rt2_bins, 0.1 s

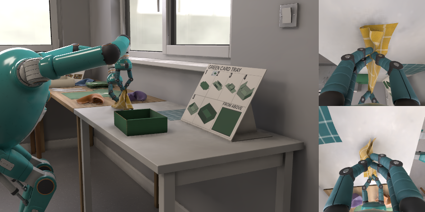R 536 -91 139, -1 0 -100, -100 0 1, 0, tips 0 -7 145, 12 4 146, -12 2 147. L 539 49 59, 1 -47 -88, 100 0 1, 0, tips 0 6 147, 12 -5 147, -12 -4 148. Base. Camera 11 -1948 365, 36 92 -17, 93 -36 -1

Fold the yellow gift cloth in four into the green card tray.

0 129 128 128 128 128 128 254 128 128 128 128 128 128 128 128 128 129 129 131 133 130 128 255 128 128 128 128 128 128 128 128 128 128 128 128
